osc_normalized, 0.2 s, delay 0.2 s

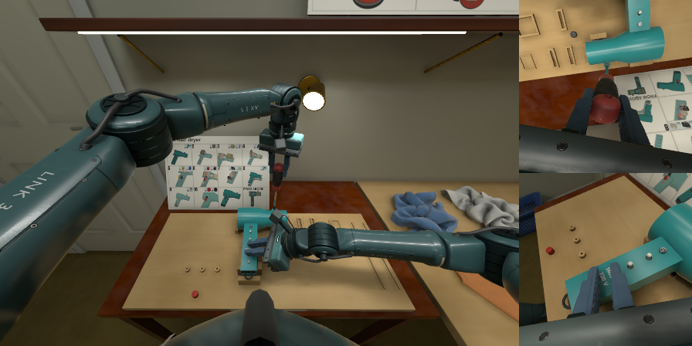R 373 25 815, 21 79 -57, 97 -26 0, 14. L 536 -57 970, 0 0 -100, 37 93 0, 31. Base. Head 0 38. Camera 115 0 1289, 79 0 -61, 0 -100 0

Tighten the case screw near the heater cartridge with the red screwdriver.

[0.000, 0.000, 0.000, 0.000, 0.000, 0.000, 0.74, -0.008, 0.010, 0.000, 0.006, 0.000, -0.678, 1.00, 0.000, 0.000, 0.000, 0.000, 0.000]
